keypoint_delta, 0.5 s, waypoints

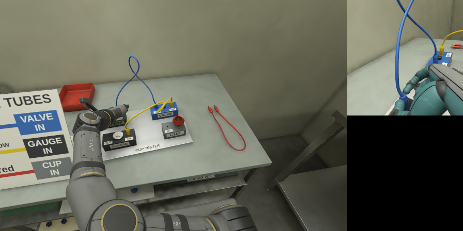R -234 481 501, -38 62 69, 89 3 45, 8, tips 17 24 90, 15 51 91, 6 38 53. Base. Head -10 46. Camera 558, 0 72 70, 100 0 0

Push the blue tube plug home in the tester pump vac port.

R496479505507522484514520488t498500500i500503500m500499508 B500500500 E500500
